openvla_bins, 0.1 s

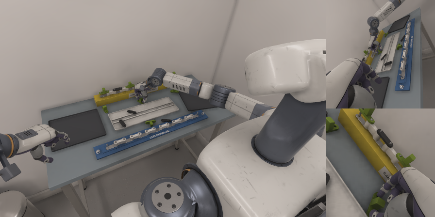R -131 -53 1075, -8 74 67, -79 -46 42, 14, tips 15 26 124, 15 67 125, 7 44 74, -10 40 66, -22 39 59. L -334 133 578, 5 57 82, -51 72 -47, 34, tips 15 -13 124, 15 -80 125, 7 -43 74, -10 -40 66, -22 -39 60. Base. Camera 712, 8 -74 -67

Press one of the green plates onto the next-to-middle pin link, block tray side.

128 128 128 128 128 128 36 128 130 128 128 126 128 128 128 128 128 128 128 128 128 128 128 128 128 128 128 128 92 128 128 128 128 128 128 128 128 128 128 128 128 128 128 128 128 128 128
